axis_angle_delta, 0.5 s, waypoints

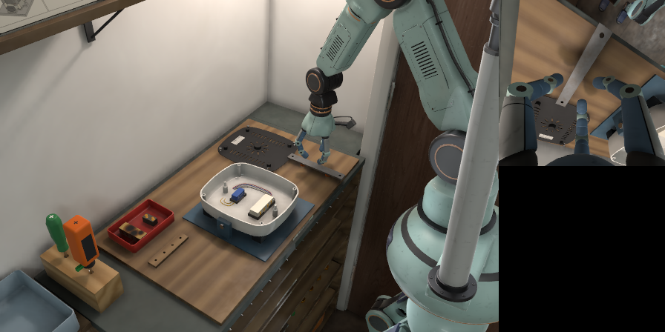R 382 -118 78, 1 -1 -100, 3 100 -1, 48, tips 0 -40 147, 24 14 147, -24 14 147. Base. Camera -89 901 892, 45 -65 -61, -82 -57 0

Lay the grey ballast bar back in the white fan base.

position: 0.0 -0.2 -2.8; rotation: 0.40 0.59 0.71 0.7; gripper: 4.9; thumb: 0.0 -0.1 0.0; index: 0.1 0.0 0.0; middle: 0.0 0.0 0.0
